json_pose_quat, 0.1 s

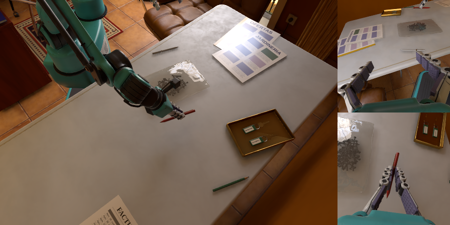R 508 -455 828, 49 22 -84, 41 -91 0, 8. L 452 117 873, 46 -71 -53, -81 -58 7, 116. Camera 489 -874 1529, -2 52 -86, 100 4 0
{"right": {"position": [0.508, -0.455, 0.828], "rotation": [0.060, -0.939, -0.202, -0.273], "gripper": 0.008}, "left": {"position": [0.452, 0.117, 0.873], "rotation": [0.250, 0.784, -0.387, 0.416], "gripper": 0.116}}

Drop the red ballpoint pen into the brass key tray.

{"right": {"position": [0.578, -0.453, 0.825], "rotation": [0.060, -0.935, -0.205, -0.284], "gripper": 0.000}, "left": {"position": [0.453, 0.117, 0.873]}}
